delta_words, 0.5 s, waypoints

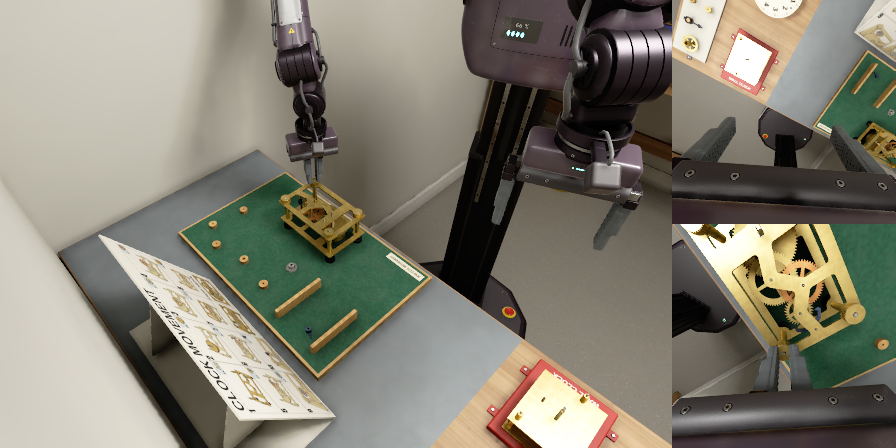R -64 688 835, -1 100 0, -96 -1 -29, 11. L 259 404 391, 0 100 0, -92 0 38, 110. Base. Camera 811, -1 71 70, 100 2 0

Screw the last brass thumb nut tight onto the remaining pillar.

R right 1 down 10 away 1 cw 45 open 1 L left 1 tipaway 0 B500500500
